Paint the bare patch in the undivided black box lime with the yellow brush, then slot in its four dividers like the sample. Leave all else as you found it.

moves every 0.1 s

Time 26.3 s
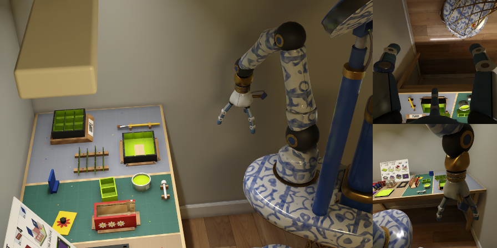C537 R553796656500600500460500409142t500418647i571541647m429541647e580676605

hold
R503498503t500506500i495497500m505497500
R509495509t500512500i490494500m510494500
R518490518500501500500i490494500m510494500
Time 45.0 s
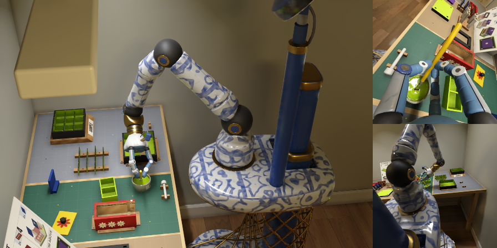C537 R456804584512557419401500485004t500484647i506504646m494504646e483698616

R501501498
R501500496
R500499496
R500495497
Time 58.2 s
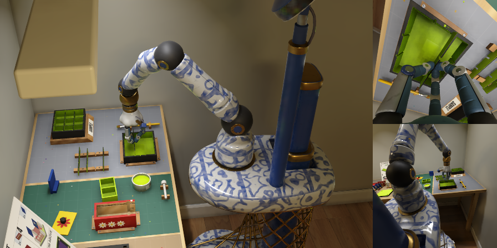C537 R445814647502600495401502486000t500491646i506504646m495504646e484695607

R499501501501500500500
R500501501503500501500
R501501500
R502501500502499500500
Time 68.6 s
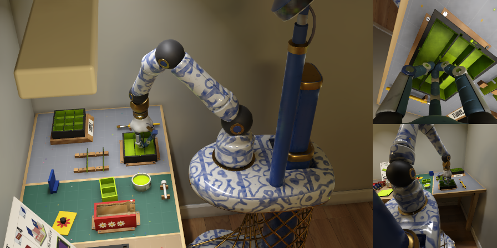C537 R455821648502600501401502484000t500491647i505505645m494504646e485695609

R500502500t500499500i501500500m499500500
R500501500t500499500i501501500m499501500
Rt500498500i501501500m499501500
Rt500498499i502501499m498501499
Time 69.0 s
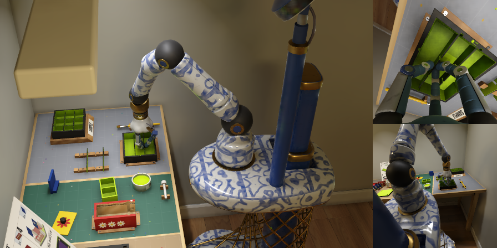C537 R455822648502600501401502484004t500489647i507506646m493506647e484695609

Rt500495500i505502500m495502500
Rt500494500i506502501m494502500
Rt500496500
Rt500499500i504501501
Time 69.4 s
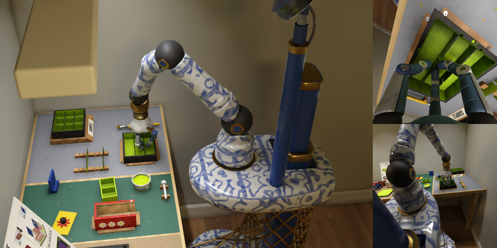C537 R455822648502600501401502484013t500484647i511508646m488508646e484695609

R500496500i502500500
R500492500m499500500
R500483500
R496476499
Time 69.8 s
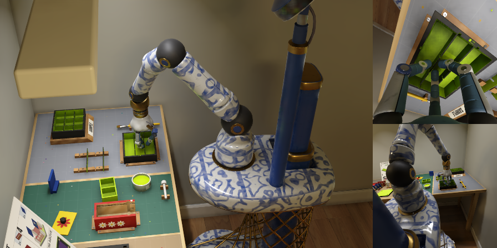C537 R455818648502600501401502484016t500484647i514508646m486508647e486693608

R486478493
R474484487e498501483
R462492482500501500500e489509482
R454497478500501501500e484515485
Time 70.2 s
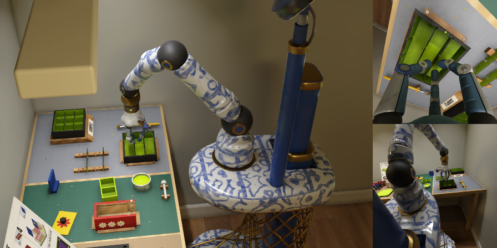C537 R445811643502600501401502484016t500484647i514508646m486508647e486693602

R450500476499501502500e482518487
R451501476
R454503478
R460505481500501501500
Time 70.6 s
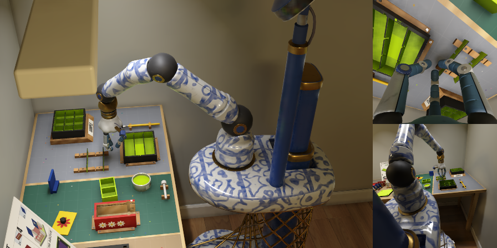C537 R424811633501600500401501485016t500484647i514508646m486508647e478702597

R472505487
R483505492
R493503497
R498501499
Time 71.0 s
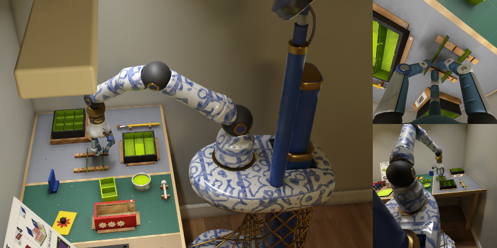C537 R415813629501600500401501486016t500484647i514508646m486508647e474707595

hold
hold
R501505500
R501510500500500501500
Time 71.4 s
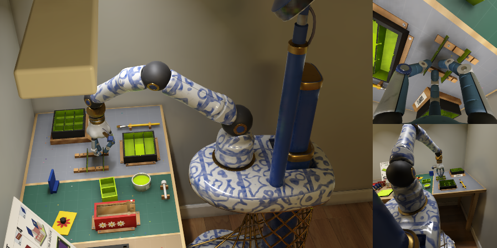C537 R415814629500600500401500486016t500484647i514508646m486508647e474707595

R500514500
R500514500
R500511500
R501508500t500503500i498499500m502499500
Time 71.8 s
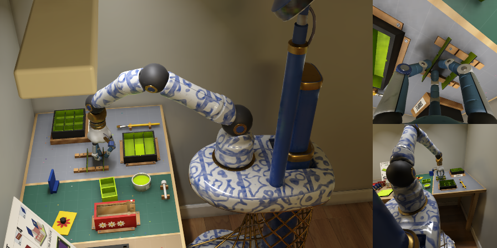C537 R415819629500600500401500486016t500484647i514508646m486508647e472710596

R501505500t500506500i496498500m504498500
R500502500
Rt500506500i496497500m504497500
Rt500506500i496497500m504497500
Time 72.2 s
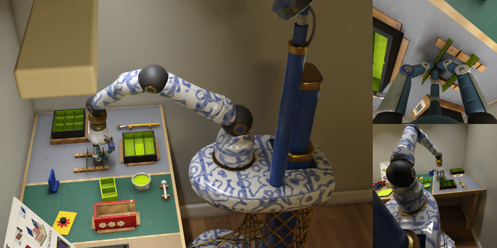C537 R415821629500600500401500486008t500489647i510507647m489507647e472710596

Rt500500499i496497500m501499500
Ri495497500
Ri494496499
R500497500t500508497i495496496m507496496
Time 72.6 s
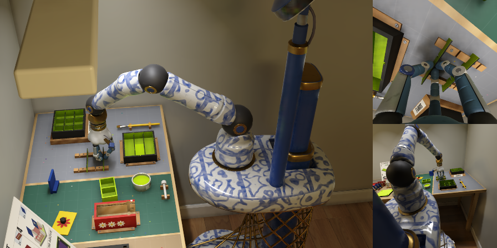C537 R415821629499600500401499486005t500488647i507505648m490506647e472710596

R500493500t500516493i486491489m517490490
R500485500t500523488i478486481m524486482
R501478500t500522487i476484479m524485481
R504474501500495500500
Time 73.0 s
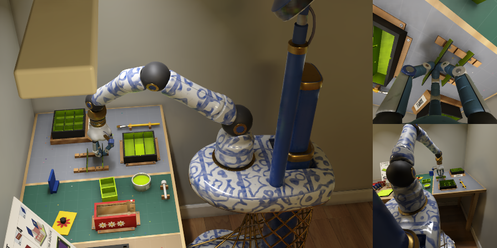C537 R416815629499600500401499486000t500492646i505505646m494505645e474707596

R509474503500488500500i477484480
R518483507500476499500i478485481
R525493509500466499500e515482510
R529499510499461499500e515482513
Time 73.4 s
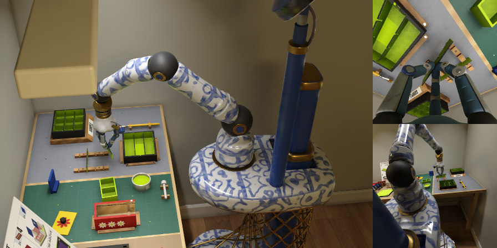C537 R423808632499600500411499455000t500492646i505505646m494505645e481699599

R530500510500459500500i477485480e517482516
R531501510500459500500e518483517
R531501510500459499500e517486517
R530501510500459499500t500521487e517487517
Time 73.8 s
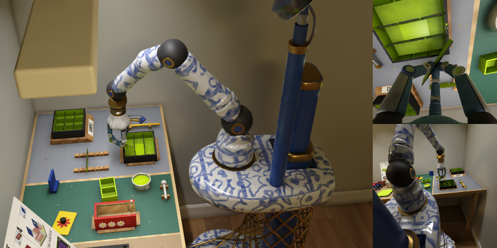C537 R434808635499600500447499415000t500492646i505505646m494505645e488691606

R530501510500460500500e518488516
R529501509500464500500
R527503509500469499500
R520506507500480499500
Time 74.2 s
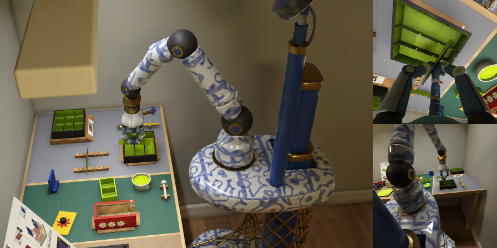C537 R447809639499600500501500400000t500492646i505505646m494505645e495687613

R513507504500492500500
R506506502
R501504500
R500503500
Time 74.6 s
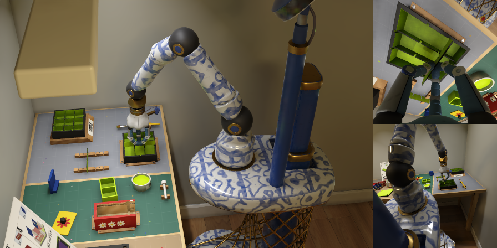C537 R452812641499600500513500401000t500492646i505505646m494505645e496687615

hold
hold
hold
R500501499502500497500
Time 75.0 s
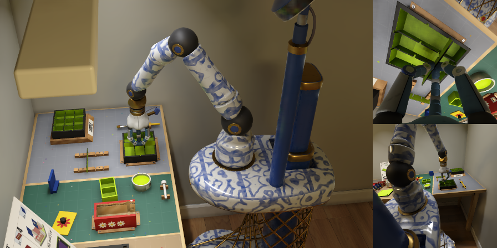C537 R452812641499600500513500401000t500492646i505505646m494505645e496687615

R499503499504499495500
R499504499504500497500
R500503500
R501501500
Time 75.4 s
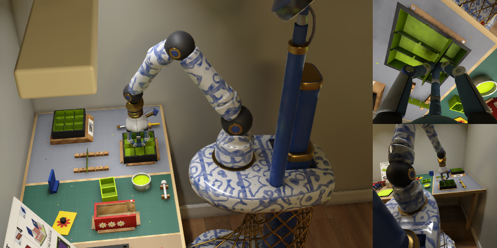C537 R452814641504600504513504401000t500492646i505505646m494505645e493688612

R500501499
R499501499500499502500
R499501500500500503500
R500501501499500503500
